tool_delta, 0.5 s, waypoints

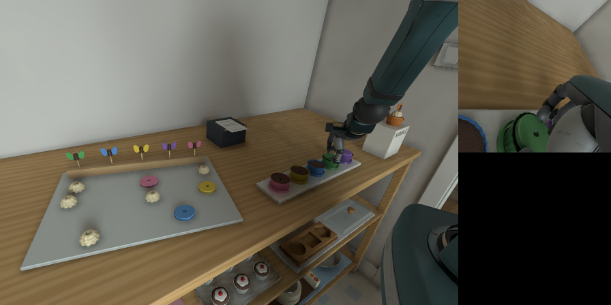R 370 354 673, 0 100 0, 15 0 99, 26, tips 16 19 107, 17 75 108, 6 44 65. Base. Camera 1213, 3 47 88, 100 -7 0

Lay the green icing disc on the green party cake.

R527478476500500494506t499496502i499504502m500500502 B500500500
